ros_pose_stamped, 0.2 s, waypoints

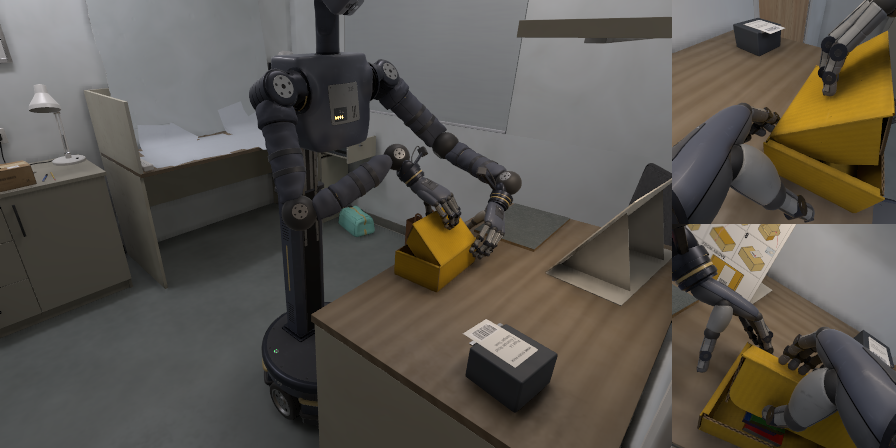R 469 39 953, 14 21 -97, 99 4 15, 54, tips 15 11 125, 21 80 125, 4 81 125, -13 81 122, -28 83 109. L 520 107 878, -45 -45 -77, -71 71 0, 96, tips 15 12 123, 21 -108 123, 4 -106 125, -12 -107 121, -27 -101 104. Base. Camera 1002 -909 1442, -64 63 -43, 70 71 -1
right_pose: {position: {x: 0.4691, y: 0.0389, z: 0.9532}, orientation: {x: -0.682, y: -0.720, z: -0.126, w: 0.021}}
right_gripper: {position: 0.0543}
right_thumb: {thumb_x: 0.0148, thumb_y: 0.0110, thumb_z: 0.1250}
right_index: {index_x: 0.0210, index_y: 0.0797, index_z: 0.1252}
right_middle: {middle_x: 0.0038, middle_y: 0.0808, middle_z: 0.1252}
right_ring: {ring_x: -0.0126, ring_y: 0.0811, ring_z: 0.1217}
right_little: {little_x: -0.0276, little_y: 0.0832, little_z: 0.1090}
left_pose: {position: {x: 0.5197, y: 0.1067, z: 0.8785}, orientation: {x: 0.360, y: -0.870, z: 0.130, w: 0.310}}
left_gripper: {position: 0.0960}
left_thumb: {thumb_x: 0.0153, thumb_y: 0.0118, thumb_z: 0.1229}
left_index: {index_x: 0.0211, index_y: -0.1077, index_z: 0.1232}
left_middle: {middle_x: 0.0038, middle_y: -0.1065, middle_z: 0.1252}
left_ring: {ring_x: -0.0123, ring_y: -0.1072, ring_z: 0.1215}
left_little: {little_x: -0.0274, little_y: -0.1011, little_z: 0.1040}
base: {forward: 0.0000, left: 0.0000, turn_left: 0.000}

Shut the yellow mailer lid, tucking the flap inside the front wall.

right_pose: {position: {x: 0.4595, y: 0.0382, z: 0.9342}, orientation: {x: -0.664, y: -0.716, z: -0.206, w: -0.059}}
right_gripper: {position: 0.0390}
right_thumb: {thumb_x: 0.0149, thumb_y: 0.0190, thumb_z: 0.1240}
right_index: {index_x: 0.0210, index_y: 0.0757, index_z: 0.1252}
right_middle: {middle_x: 0.0038, middle_y: 0.0788, middle_z: 0.1252}
right_ring: {ring_x: -0.0126, ring_y: 0.0787, ring_z: 0.1218}
right_little: {little_x: -0.0276, little_y: 0.0772, little_z: 0.1090}
left_pose: {position: {x: 0.5197, y: 0.1062, z: 0.8773}, orientation: {x: 0.356, y: -0.874, z: 0.127, w: 0.306}}
left_gripper: {position: 0.0954}
left_thumb: {thumb_x: 0.0152, thumb_y: 0.0119, thumb_z: 0.1228}
left_index: {index_x: 0.0206, index_y: -0.1024, index_z: 0.1243}
left_middle: {middle_x: 0.0032, middle_y: -0.1052, middle_z: 0.1254}
left_ring: {ring_x: -0.0124, ring_y: -0.1072, ring_z: 0.1215}
left_little: {little_x: -0.0278, little_y: -0.1040, little_z: 0.1028}
base: {forward: 0.0004, left: 0.0000, turn_left: 0.001}
